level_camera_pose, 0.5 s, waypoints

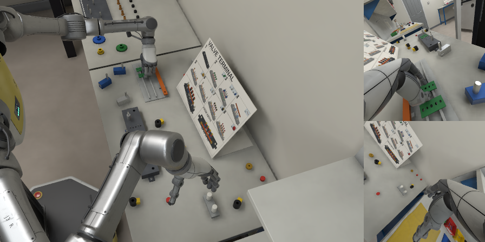R 39 852 400, -8 95 -30, 83 23 50, 104, tips 9 -10 133, 25 112 135, 6 113 135, -11 113 131. L -155 1200 1172, -19 98 -10, -33 3 95, 8, tips 16 -33 133, 18 -67 135, 7 -47 77, -11 -44 68. Base. Camera 1221, 2 80 60, 100 -2 0
R510713350492595470583523550104t500500500i500500500m500500500r500500500 L461800543481598490467503595008t500500500i500500500m500500500r500500500 B500500500

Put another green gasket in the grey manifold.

L461798543482598490467503595000t501486496i501513496m500500494r500499494
